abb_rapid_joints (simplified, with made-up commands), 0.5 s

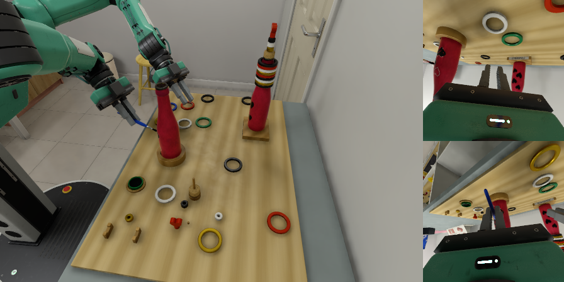R joints 109 -5 -111 109 -105 96 -37, 489 63 112, 58 -33 -74, 50 87 1, 8. L joints 105 56 -118 116 57 -25 43, 635 177 120, 60 -51 -61, 65 76 -1, 16. Torso joints 550. Base. Camera 763 -465 542, -5 73 -69, 100 8 1
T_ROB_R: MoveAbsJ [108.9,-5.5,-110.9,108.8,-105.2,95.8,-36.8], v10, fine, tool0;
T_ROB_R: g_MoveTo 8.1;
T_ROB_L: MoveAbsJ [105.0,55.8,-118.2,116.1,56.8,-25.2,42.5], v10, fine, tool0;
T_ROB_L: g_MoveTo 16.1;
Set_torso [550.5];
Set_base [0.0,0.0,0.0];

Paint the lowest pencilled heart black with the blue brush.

T_ROB_R: MoveAbsJ [108.5,-4.7,-111.9,109.7,-106.1,95.3,-36.4], v20, fine, tool0;
T_ROB_R: g_MoveTo 0.1;
Set_base [0.0,-0.1,0.0];
